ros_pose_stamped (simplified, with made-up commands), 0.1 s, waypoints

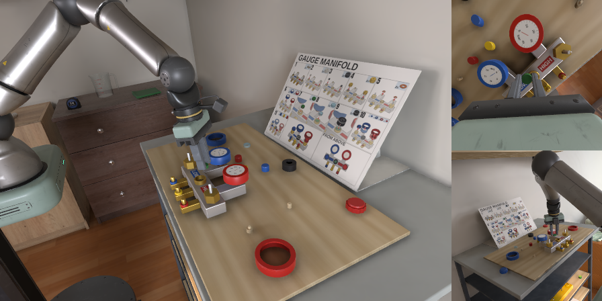R 515 -265 90, 9 -8 -99, -67 -74 0, 22. Camera 349 -864 439, 32 83 -46, 91 -41 -11
pose: {position: {x: 0.5152, y: -0.2650, z: 0.0904}, orientation: {x: 0.931, y: -0.360, z: 0.058, w: 0.022}}
gripper: {position: 0.0217}

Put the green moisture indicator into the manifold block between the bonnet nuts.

pose: {position: {x: 0.4992, y: -0.2711, z: 0.0754}, orientation: {x: 0.929, y: -0.364, z: 0.058, w: 0.022}}
gripper: {position: 0.0168}
